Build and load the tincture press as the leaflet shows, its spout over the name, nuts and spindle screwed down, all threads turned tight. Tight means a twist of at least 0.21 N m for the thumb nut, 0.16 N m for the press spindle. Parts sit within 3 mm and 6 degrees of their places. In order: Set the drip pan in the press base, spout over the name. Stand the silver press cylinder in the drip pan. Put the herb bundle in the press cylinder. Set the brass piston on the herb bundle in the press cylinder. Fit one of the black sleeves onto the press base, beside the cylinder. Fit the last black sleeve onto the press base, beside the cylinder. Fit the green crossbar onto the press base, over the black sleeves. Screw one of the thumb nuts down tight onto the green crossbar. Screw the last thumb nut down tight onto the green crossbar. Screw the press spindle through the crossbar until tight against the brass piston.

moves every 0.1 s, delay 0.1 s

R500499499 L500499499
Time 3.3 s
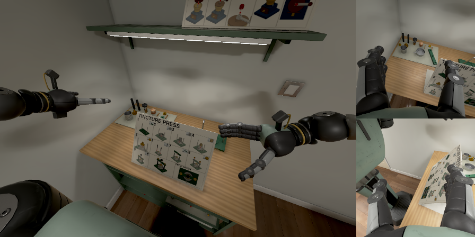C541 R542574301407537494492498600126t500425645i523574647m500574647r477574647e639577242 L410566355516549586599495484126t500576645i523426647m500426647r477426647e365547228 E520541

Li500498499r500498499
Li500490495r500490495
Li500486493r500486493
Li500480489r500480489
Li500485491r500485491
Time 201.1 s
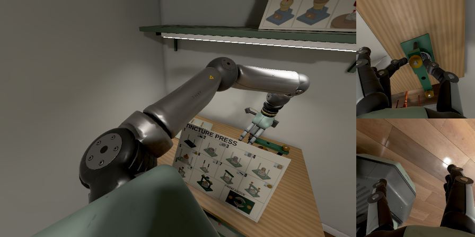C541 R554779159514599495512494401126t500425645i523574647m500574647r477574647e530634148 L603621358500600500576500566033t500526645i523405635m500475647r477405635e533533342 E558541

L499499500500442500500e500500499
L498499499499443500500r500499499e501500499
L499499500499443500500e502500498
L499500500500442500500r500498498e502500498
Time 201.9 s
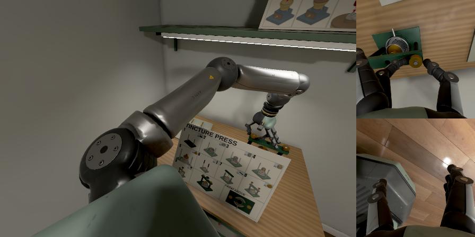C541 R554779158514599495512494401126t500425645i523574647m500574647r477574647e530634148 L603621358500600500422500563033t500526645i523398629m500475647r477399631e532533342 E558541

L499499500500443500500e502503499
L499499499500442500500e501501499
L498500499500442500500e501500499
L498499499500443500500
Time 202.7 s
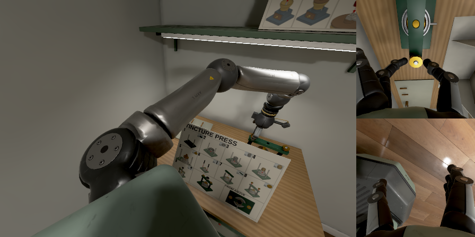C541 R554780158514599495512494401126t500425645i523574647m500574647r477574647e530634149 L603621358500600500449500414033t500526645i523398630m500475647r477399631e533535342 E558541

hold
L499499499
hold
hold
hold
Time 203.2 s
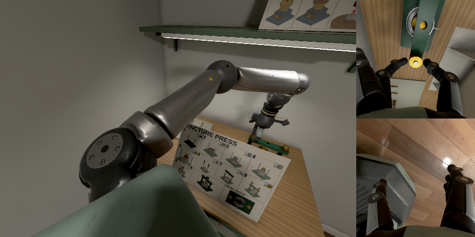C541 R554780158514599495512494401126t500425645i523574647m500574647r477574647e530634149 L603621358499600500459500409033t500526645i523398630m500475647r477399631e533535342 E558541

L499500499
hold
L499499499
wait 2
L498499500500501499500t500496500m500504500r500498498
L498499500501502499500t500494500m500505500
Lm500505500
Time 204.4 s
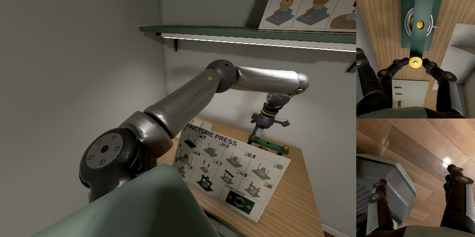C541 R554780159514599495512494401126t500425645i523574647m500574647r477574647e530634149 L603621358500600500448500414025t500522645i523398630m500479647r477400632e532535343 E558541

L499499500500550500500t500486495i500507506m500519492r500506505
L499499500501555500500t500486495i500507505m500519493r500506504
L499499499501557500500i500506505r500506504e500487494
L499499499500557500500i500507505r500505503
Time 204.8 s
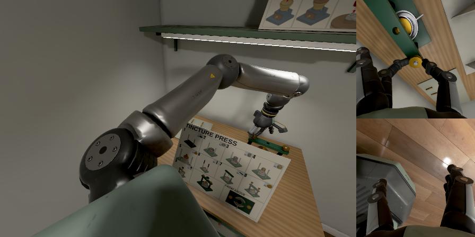C541 R554780159514599495512494401126t500425645i523574647m500574647r477574647e530634149 L603621358500600500408500461023t500521645i523404635m500480646r477406636e532531341 E558541

L499498500500557500500i500507504r500507504e501493496
L499499500500557500500e500499499
L499499500500557500500i500505503r500507504e500502500
L499499499501557500500i500507504r500506503e501503500
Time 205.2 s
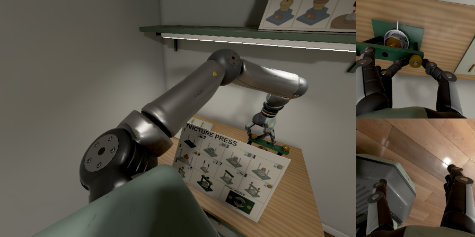C541 R554780158514599495512494401126t500425645i523574647m500574647r477574647e530634149 L603621358500600500416500554023t500521645i523413641m500480646r477414641e532527340 E558541

L499499499501557500500
L499499499500557500500i500504502r500504502e501499498
L499499499500557500500i500502501r500504502e501503500
L499499499501557500500e501503500
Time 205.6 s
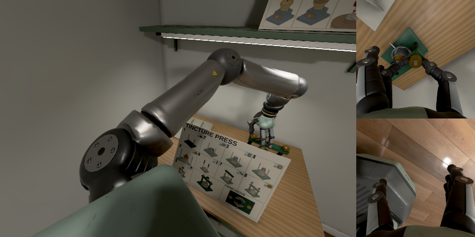C541 R554779158514599495512494401126t500425645i523574647m500574647r477574647e530634148 L603621358500600500487500599023t500521645i523419644m500480646r477420644e532527339 E558541

L499499499501557500500e502502499
L499498499500557500500e502500498
L499499499500557500500e501500499
L499499499501557500500e501501499
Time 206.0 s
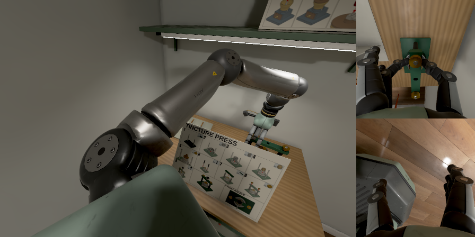C541 R554779158514599495512494401126t500425645i523574647m500574647r477574647e530634148 L603621358500600500568500574023t500521645i523420644m500480646r477422645e532527340 E558541

L499499499501556500500e501501499
L499499499501557500500e501501499
L499499499500557500500e501501499
L499499499500557500500e501501499
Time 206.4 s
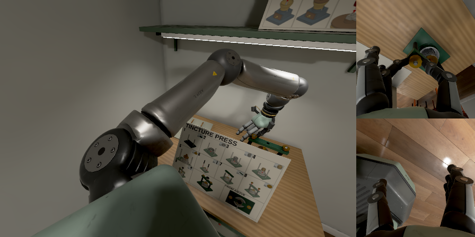C541 R554779158514599495512494401126t500425645i523574647m500574647r477574647e530634148 L603621358500600500600500497023t500521645i523420644m500480646r477422645e532527340 E558541

L499499499501558500500e500501500
L499499499501557500500e501501499
L499499500500556500500e501501499
L499498500500557500500
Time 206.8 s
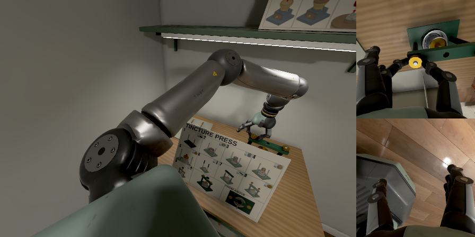C541 R554779158514599495512494401126t500425645i523574647m500574647r477574647e530634148 L603622358500600500562500422023t500521645i523420644m500480646r477422645e532527339 E558541

L499499500500553500500
L499499499500534500500
hold
L499499500500502499500
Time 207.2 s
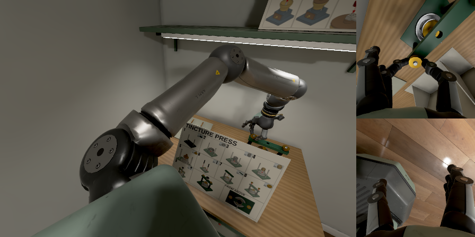C541 R554780158514599495512494401126t500425645i523574647m500574647r477574647e530634149 L603622358500600500505500400023t500521645i523420644m500480646r477422645e533525338 E558541

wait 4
L499498500
hold
hold
L499498500500501500500t500490497i500501500m500515495
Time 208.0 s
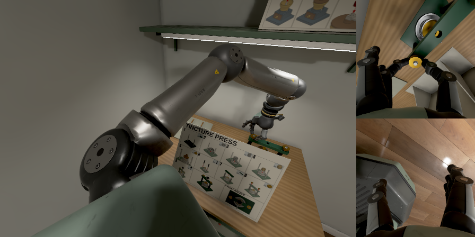C541 R554780158514599495512494401126t500425645i523574647m500574647r477574647e530634149 L603622358500600500505500400023t500521645i523420644m500480646r477422645e532524338 E558541

L499498500500500500500t500497499m500505499
L499498500500493500500t500501500i500499500m500499500
L499499500500481500500i500499500
L498499500500464500500m500499500
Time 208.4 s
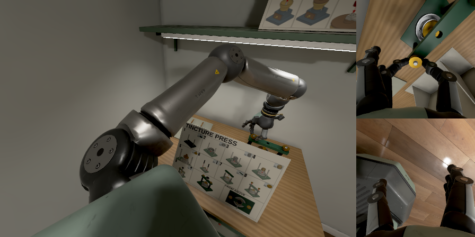C541 R554780159514599495512494401126t500425645i523574647m500574647r477574647e530634149 L603621358500600500509500400025t500522645i523420644m500479647r477422645e532525338 E558541

L498499500500450500500t500501500
L499500500500444500500t500503500m500497500
L498500500499444500500
L498499500499443500500
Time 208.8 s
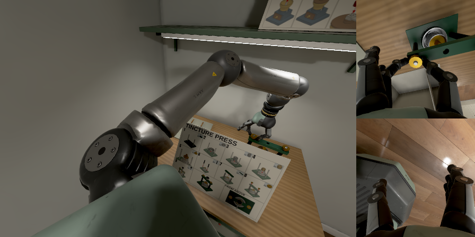C541 R554780158514599495512494401126t500425645i523574647m500574647r477574647e530634149 L603621359500600501562500421028t500524645i523419644m500478647r477422645e532529340 E558541

L498499500500443500500i500490494r500489494
L499500499500442500500i500487492r500486492e503508500
L499500499500442500500i500487492r500486492e501502499
L499499499500443500500i500488491r500487491e502500498
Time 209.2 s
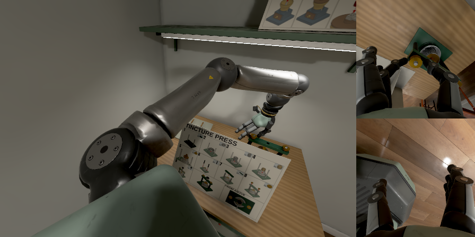C541 R554780158514599495512494401126t500425645i523574647m500574647r477574647e530634148 L603621359500600500600500496033t500526645i523415642m500475647r477417643e532534342 E558541

L499499499500442500500i500490492r500489491e502501498
L499499500499443500500r500491493e502501498
L498499500499443500500e501501499
L499499500500443500500i500498498e501502499
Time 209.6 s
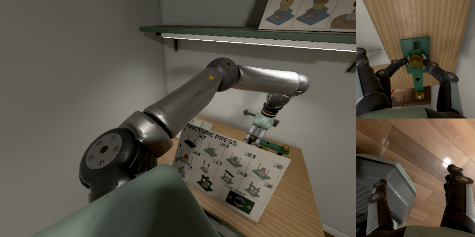C541 R554780159514599495512494401126t500425645i523574647m500574647r477574647e530634149 L603621359500600500558500581033t500526645i523400631m500475647r477400631e533534342 E558541

L499499499500443500500e501501499
L499499499500443500500e501500499
L498499500500443500500e501501499
L498500500500442500500e501502499
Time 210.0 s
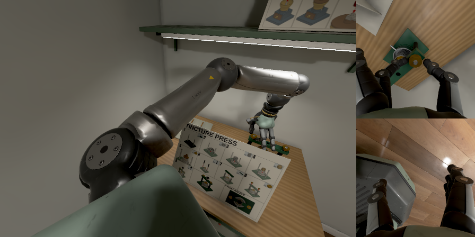C541 R554780158514599495512494401126t500425645i523574647m500574647r477574647e530634149 L603621358500600500476500597033t500526645i523398629m500475647r477397629e532534342 E558541

L498499500500442500500e501501499
L499499499500443500500e501501499
L499499499500443500500e501502499
L499499500500443500500e500501499
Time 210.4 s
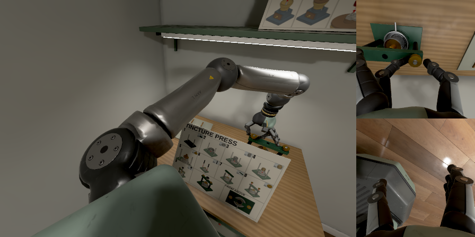C541 R554779158514599495512494401126t500425645i523574647m500574647r477574647e530634148 L603621359500600501415499553033t500526645i523398629m500475647r477397629e533534342 E558541

L499499500500442499500e502500499
L499499499500442499500e501501500
L498499499499443500500e501501499
L498500500499442500500
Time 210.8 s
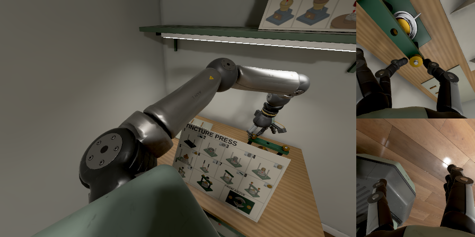C541 R554780158514599495512494401126t500425645i523574647m500574647r477574647e530634149 L603621358500600501409500459033t500526645i523398629m500475647r477397629e533534342 E558541

L499499500500447500500
L499500500500467500500
hold
L498499499
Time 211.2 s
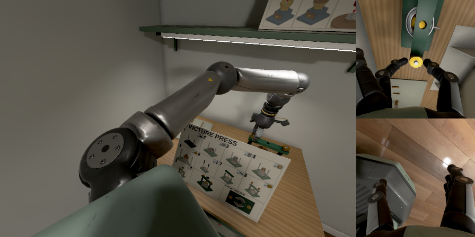C541 R554779158514599495512494401126t500425645i523574647m500574647r477574647e530634148 L603621359500600500456500410033t500526645i523398629m500475647r477397629e533537342 E558541

hold
hold
Lt500497500m500502500
L499499499500501499500t500494500m500506500e499496500
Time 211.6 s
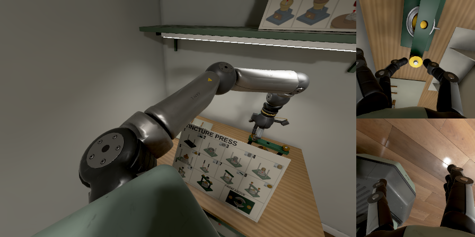C541 R554779158514599495512494401126t500425645i523574647m500574647r477574647e530634148 L603621359500600500460500409033t500526645i523398629m500475647r477397629e533537343 E558541

L499500499500502499500e499493499
Lt500494500m500506500e500497499
L499499499500502500500t500498499m500502499
L499500500500509500500t500488495i500503503m500519492r500502501
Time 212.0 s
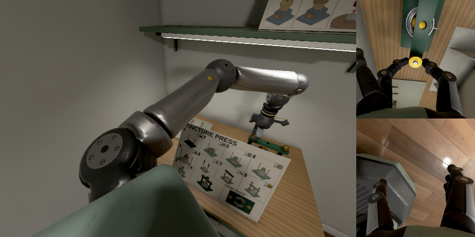C541 R554779159514599495512494401126t500425645i523574647m500574647r477574647e530634149 L603621358500600500458500409026t500522646i523398629m500479647r477397629e532535343 E558541

L499500500500519500500t500477489i500505505m500534482r500504504e501494497
L499499499501534500500t500470485i500506505m500543474r500506505
L499498499501547500500i500506505m500542475r500506505
L499498499500552500500i500508506r500506505
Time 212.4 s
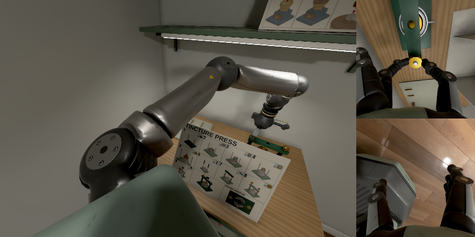C541 R554780158514599495512494401126t500425645i523574647m500574647r477574647e530634149 L603622358500600501426500432022t500520644i523403634m500481646r477402633e532533342 E558541

L499498499500554500500i500505504r500506505
L499498499500554499500r500507505
L499498499500554499500e501497498
L499498499501554500500e502501498
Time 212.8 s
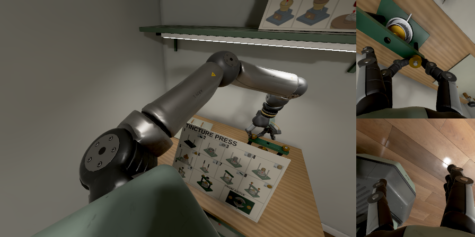C541 R554780158514599495512494401126t500425645i523574647m500574647r477574647e530634149 L603622358501600500400501507022t500520644i523410640m500481646r477410639e532529340 E558541

L499498499501554500500e503501498
L499498499501554500500i500501500r500502501e502500498
L499498499500554500500e502501498
L499498499500554500500i500502501r500502501e503502498
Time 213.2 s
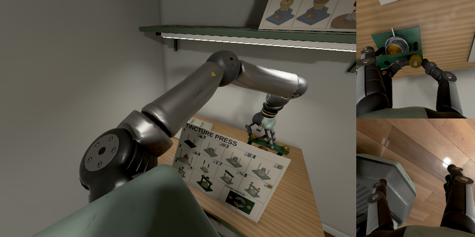C541 R554779158514599495512494401126t500425645i523574647m500574647r477574647e530634148 L603622358500600500429500571022t500520644i523411640m500481646r477412641e532529340 E558541

L499498499501554500500i500505503r500503502e502501499
L499498499501554500500
L498498499501552500500e502501499
L498498499501541500500i500503501r500500499
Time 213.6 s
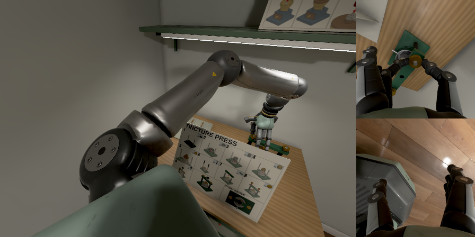C541 R554780158514599495512494401126t500425645i523574647m500574647r477574647e530634148 L603622358500600500514500599022t500520644i523416642m500481646r477415643e532528340 E558541

L498498499500529500500e501501499
L498498499500523500500i500502501r500501500
L499498499500522500500i500504502r500504502e501502499
L499498499501523500500r500506503
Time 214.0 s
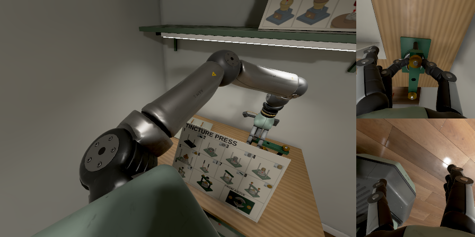C541 R553779158514599495512494401126t500425645i523574647m500574647r477574647e530634148 L603622358500600500556500583022t500521644i523418644m500481646r477416642e532528340 E558541

L498498499500523500500e501503500
L498498499500523500500
L498498499500522500500
L498498499501514499500
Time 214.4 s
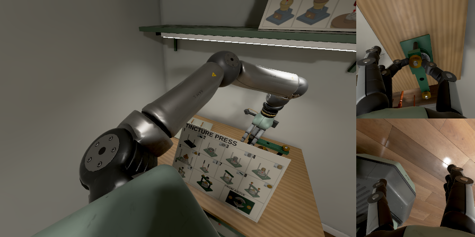C541 R553779158514599495512494401126t500425645i523574647m500574647r477574647e530634148 L603622358500600500580500560022t500521644i523422645m500481646r477421645e532529340 E558541

hold
L498499499500499500500
hold
hold
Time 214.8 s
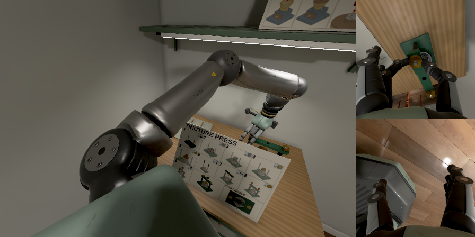C541 R554779158514599495512494401126t500425645i523574647m500574647r477574647e530634148 L603622358500600500584500554022t500521644i523422645m500481646r477421645e532528340 E558541

L498499499500501500500
hold
Lt500476489m500535482r500501500
L498498499t500491497m500514495
Lt500501500m500500501r500499500
Lm500499500r500499500
L499498500
Lt500500499m500500499
